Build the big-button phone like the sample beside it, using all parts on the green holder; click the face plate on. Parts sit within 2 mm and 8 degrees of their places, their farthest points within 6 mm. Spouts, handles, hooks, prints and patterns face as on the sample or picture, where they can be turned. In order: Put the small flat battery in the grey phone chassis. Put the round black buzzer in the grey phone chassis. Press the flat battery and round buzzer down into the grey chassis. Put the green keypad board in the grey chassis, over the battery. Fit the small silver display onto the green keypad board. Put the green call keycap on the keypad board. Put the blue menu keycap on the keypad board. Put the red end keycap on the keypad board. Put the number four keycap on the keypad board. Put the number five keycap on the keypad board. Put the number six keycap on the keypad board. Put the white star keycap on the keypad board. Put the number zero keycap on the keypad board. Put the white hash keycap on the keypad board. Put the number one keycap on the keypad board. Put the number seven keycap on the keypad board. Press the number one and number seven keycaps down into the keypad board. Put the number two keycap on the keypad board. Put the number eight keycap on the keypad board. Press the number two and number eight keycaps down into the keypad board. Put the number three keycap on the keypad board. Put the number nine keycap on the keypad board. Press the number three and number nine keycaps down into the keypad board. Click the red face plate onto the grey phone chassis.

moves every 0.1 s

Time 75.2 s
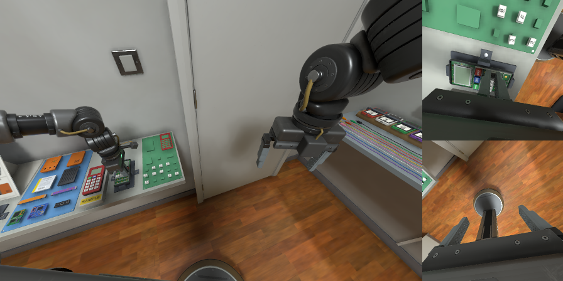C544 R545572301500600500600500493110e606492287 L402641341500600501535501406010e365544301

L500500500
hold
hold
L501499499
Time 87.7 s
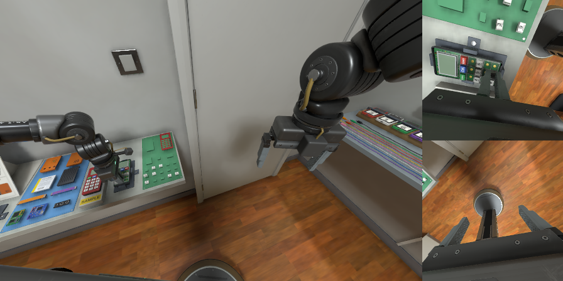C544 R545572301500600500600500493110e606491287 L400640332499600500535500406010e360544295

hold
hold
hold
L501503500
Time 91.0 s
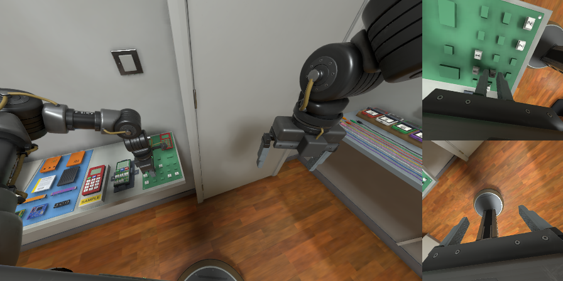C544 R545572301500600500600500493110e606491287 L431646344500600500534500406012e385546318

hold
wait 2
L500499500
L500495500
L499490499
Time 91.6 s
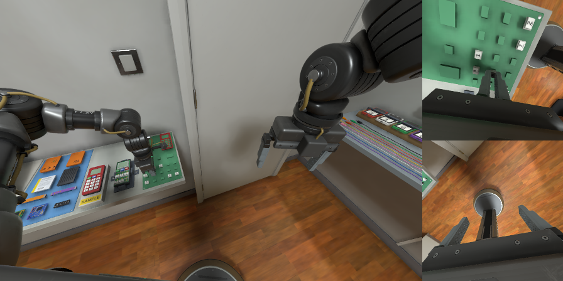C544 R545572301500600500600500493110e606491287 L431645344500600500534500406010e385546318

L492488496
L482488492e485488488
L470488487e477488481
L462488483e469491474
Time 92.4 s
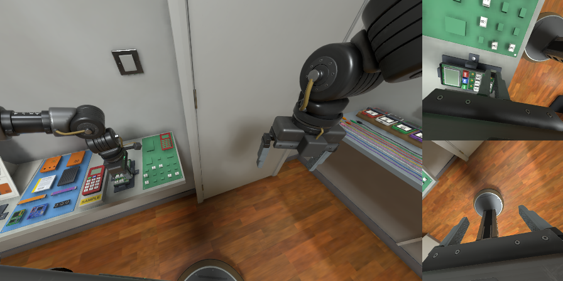C544 R545572301500600500600500493110e606491287 L408636334500600501535500406010e365541300

L488503495
L496506499
L500505500
hold
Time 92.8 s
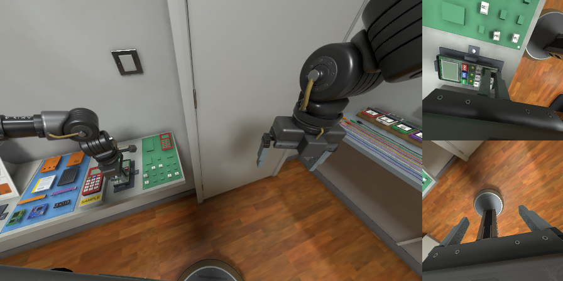C544 R545572301500600500600500493110e606491287 L405638333500600500535500406010e363542298

hold
hold
L500502500
L499505500
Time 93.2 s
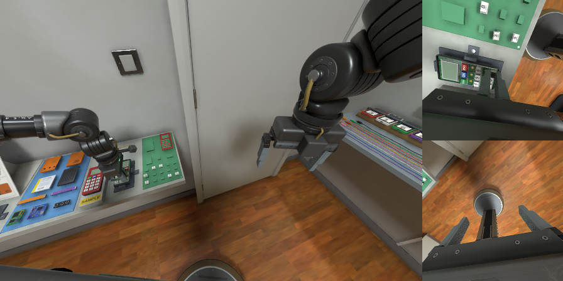C544 R545572301500600500600500493110e606491287 L405638333500600500535500406010e363542298

L499509500
L499511499
L500508499
hold
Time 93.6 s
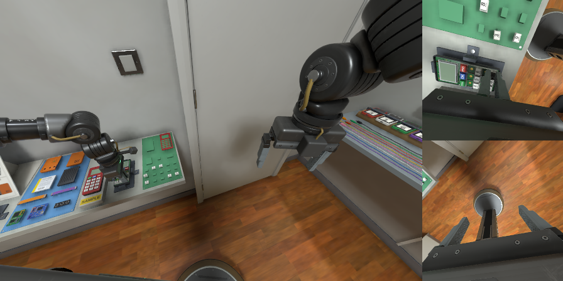C544 R545572301500600500600500493110e606491287 L404640333500600501535501406010e363543299

hold
hold
L500504499
L500501499499500500510
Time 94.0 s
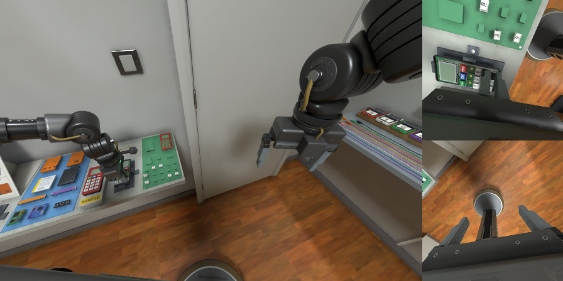C544 R545572301500600500600500493110e606491287 L404640333500600501535501406010e363543298

L500500500
hold
hold
L500498499
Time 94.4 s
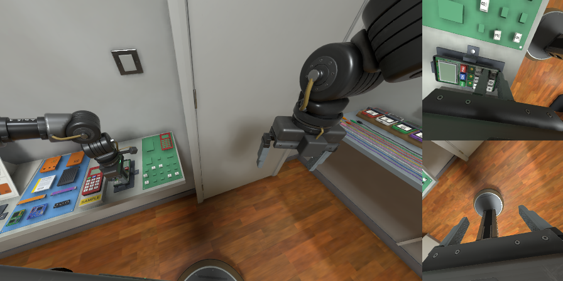C544 R545572301500600500600500493110e606491287 L405640333500600500535500406020e363543298

L500495499
L501492501
L507493505
L515496510
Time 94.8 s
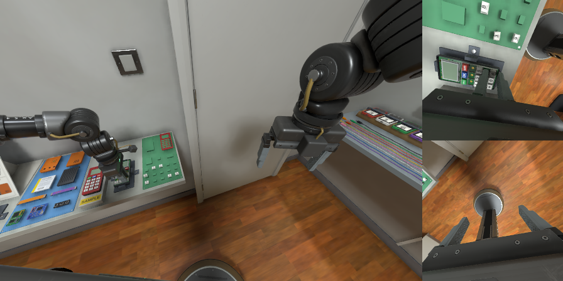C544 R545572301500600500600500493110e606491287 L406638333500600500535500406020e364542299

L526499518
L536502525
L541504530
L541506530e541499533
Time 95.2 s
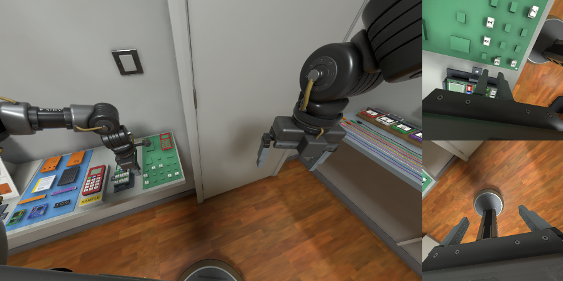C544 R545572301500600500600500493110e606491287 L418639342500600500535500406020e375542310

L541506529
L539507527
L531507521
L521507515
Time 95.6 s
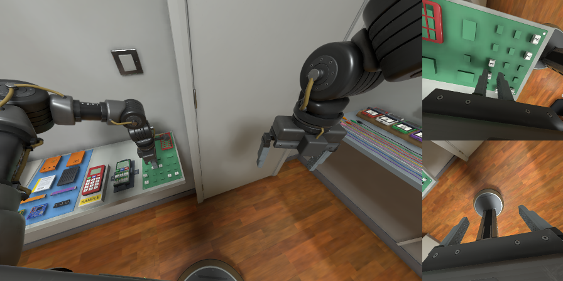C544 R545572301500600500600500493110e606491286 L434641353500600500535500406020e391543321

L510507508
L503506503
hold
L499501499
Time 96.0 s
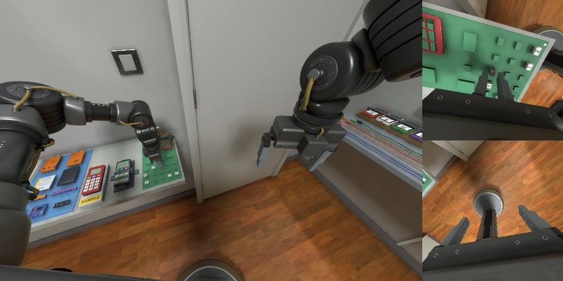C544 R545572301500600500600500493110e606491287 L437644356500600500535500406020e395545323

hold
hold
hold
L500503500
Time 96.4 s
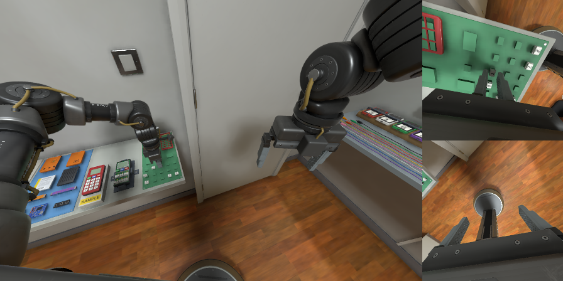C544 R545572301500600500600500493110e606491287 L436644355500600500535500406020e394545323

L499506500500501500500
hold
hold
hold
L500500500500500500486
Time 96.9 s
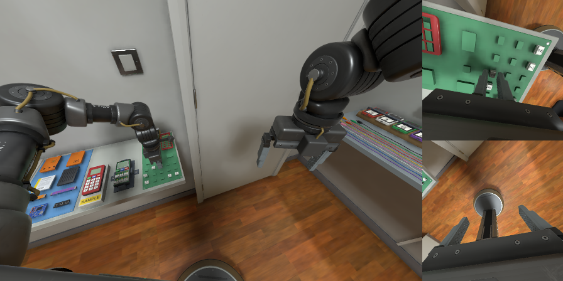C544 R545572301500600500600500493110e606491286 L436645355500600500534500406020e394546323

hold
hold
hold
L500497500
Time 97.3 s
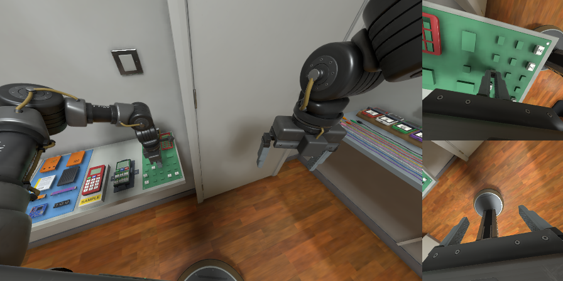C544 R545572301500600500600500493110e606491287 L436645355500600500534500406010e394546323

L500491500
L497489499
L491490496
L480491492
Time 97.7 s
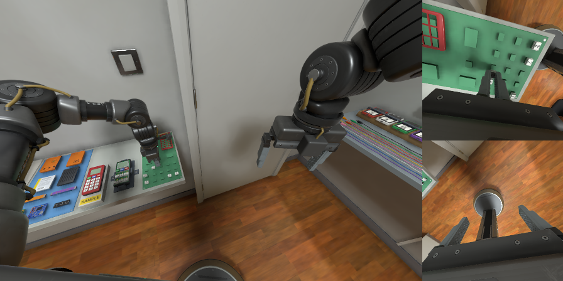C544 R545572301500600500600500493110e606491287 L434641355500600500534500406010e392543322

L467491489
L458491485
L453492483
L452492483
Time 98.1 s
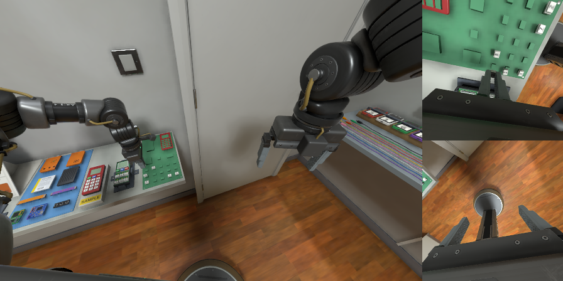C544 R545572301500600500600500493110e606491287 L417638349500600500534500406010e379541313

L452493484e466495470
L454494484e469495470
L455496484
L462498487
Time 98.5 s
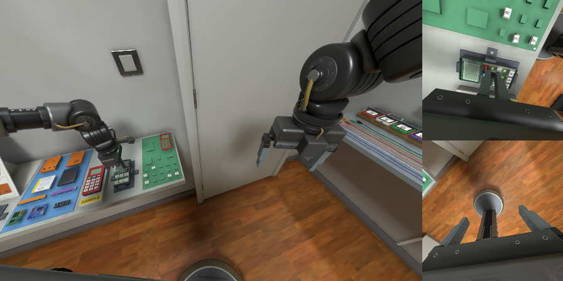C544 R545572301500600500600500493110e606491287 L398636342500600500534500406010e365540300

L472501491
L484504495
L494506498
L500505500
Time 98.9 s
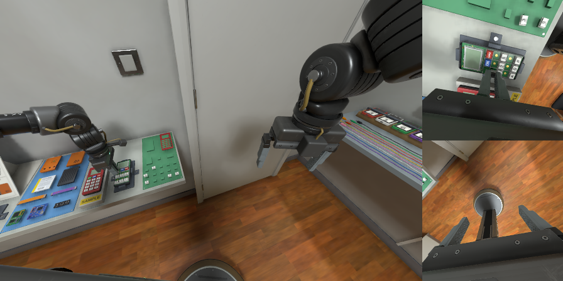C544 R545572301500600500600500493110e606491287 L392637340500600500534500406010e361542295

L501503500
hold
hold
L500502500500499500500
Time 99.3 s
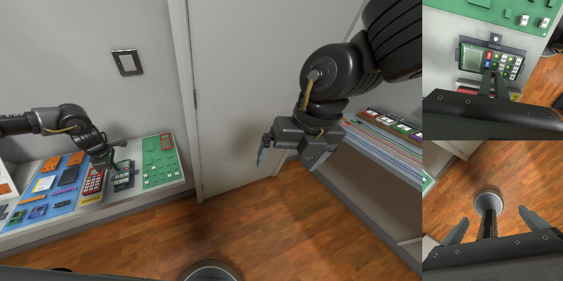C544 R545572301500600500600500493110e606491287 L392638340500600500534500406010e361542295

L500504500
L500505500
L500504500
L500503500
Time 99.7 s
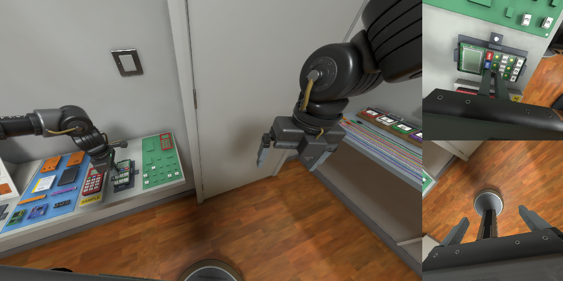C544 R545572301500600500600500493110e606491287 L392640340500600500535500406010e361543296

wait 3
L500501500
L500500500500500500510
hold
hold
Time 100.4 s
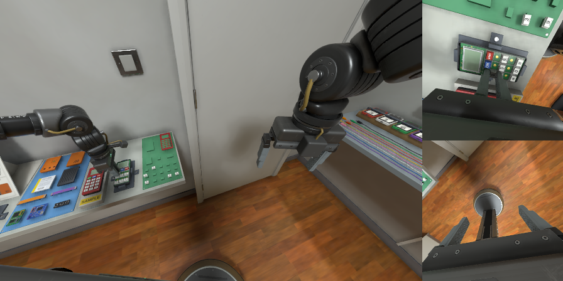C544 R545572301500600500600500493110e606491287 L392639341500600500535500406020e361543296

hold
L500499499
L500496499
L501493500
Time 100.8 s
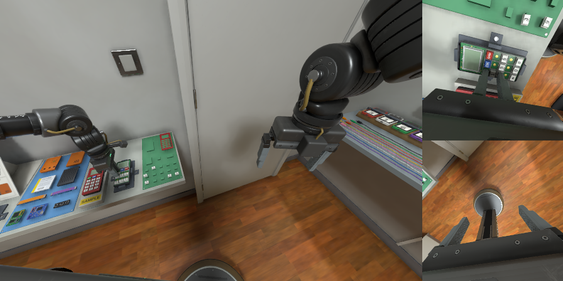C544 R545572301500600500600500493110e606491287 L392639340500600500535500406020e361543295

L507493500
L515496500
L528499501
L539501501
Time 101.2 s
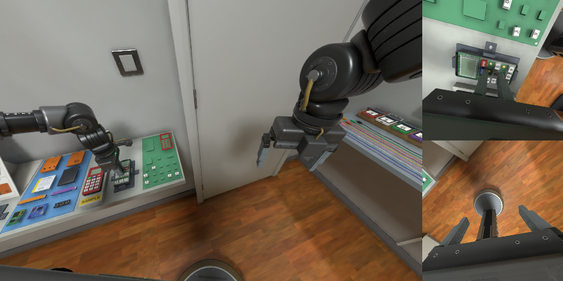C544 R545572301500600500600500493110e606491287 L400637341500600500535500406020e363542298

L548502501e525495526
L553503501
L555503501
L556504501
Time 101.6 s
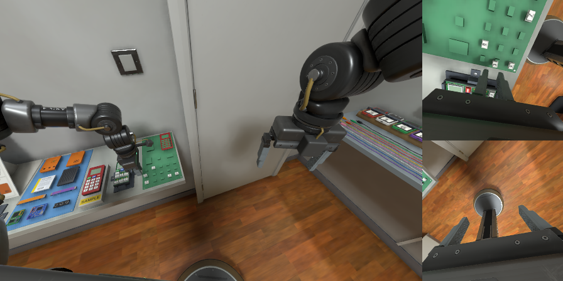C544 R545572301500600500600500493110e606491287 L421638341499600500535500406020e375540310

L556505500
L554505500
L551506501
L546506501e539503521
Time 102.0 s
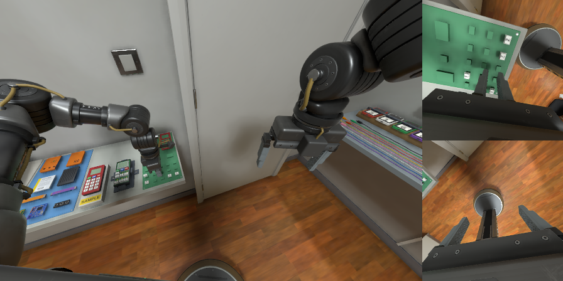C544 R545572301500600500600500493110e606491287 L443641341499600500535500406020e391542321

L534506500
L521504500
L509505500
L502505500
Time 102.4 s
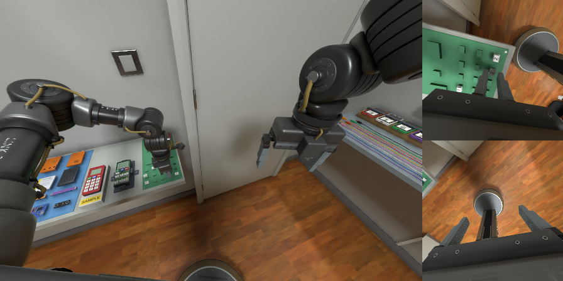C544 R545572301500600500600500493110e606492287 L451643341499600500535500406020e400544325

L499504500
hold
hold
hold
